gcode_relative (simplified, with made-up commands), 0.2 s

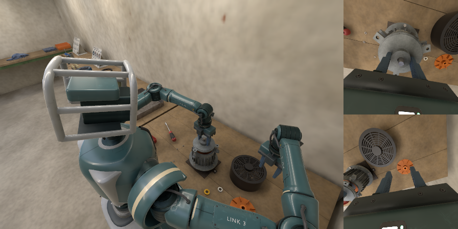R 476 -361 253, 0 1 -100, -16 -99 -1, 50. L 448 -39 202, 1 -1 -100, 0 -100 1, 50. Base. Camera -29 -423 869, 46 64 -61, 76 -64 -10

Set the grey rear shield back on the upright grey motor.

T2 G91 G1 X0.1 Y0.0 Z-5.2 A0.0 B0.0 C0.0 S39.8
